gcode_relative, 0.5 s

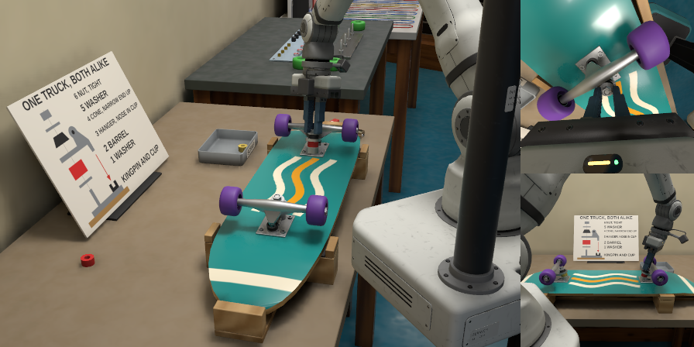R 560 58 953, -20 17 -97, -92 -37 12, 18. Base. Camera -651 718 1489, 83 -36 -43, -41 -91 -3

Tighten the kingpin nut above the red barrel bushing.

G91 G1 X-1.4 Y-3.1 Z10.6 A5.2 B-10.8 C45.8 S17.9
